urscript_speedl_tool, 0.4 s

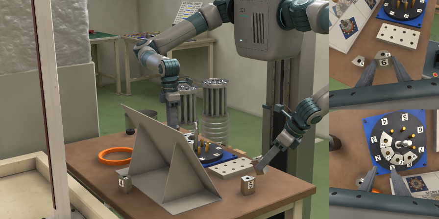R 12 614 1818, 2 100 0, 23 0 -97, 44. L 322 646 1516, -51 81 29, 48 -1 87, 49. Base. Camera 725, -1 28 96, 100 3 0

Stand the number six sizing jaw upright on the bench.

speedl(in_tool([-0.017, -0.016, 0.000, 0.00, -0.02, 0.60]), a=5) # right
rq_move(167) # right
speedl(in_tool([-0.008, 0.003, -0.001, -0.21, 0.50, 0.22]), a=5) # left
rq_move(177) # left
set_base([0.000, 0.000, 0.000])
